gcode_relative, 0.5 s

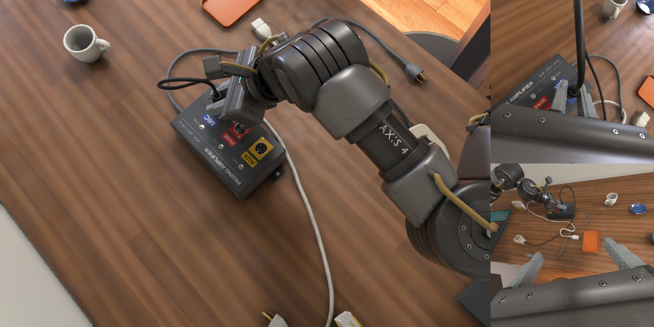R 409 -8 317, 34 72 -61, 90 -43 -1, 110. L 551 388 82, 64 -9 -77, -14 -99 0, 18. Camera 422 691 737, 10 -29 -95, -99 -9 -8

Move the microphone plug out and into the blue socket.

T1 G91 G1 X0.0 Y-0.1 Z0.0
T2 G91 G1 X-0.1 Y0.0 Z-12.5 A0.1 B0.2 C0.0 S0.0
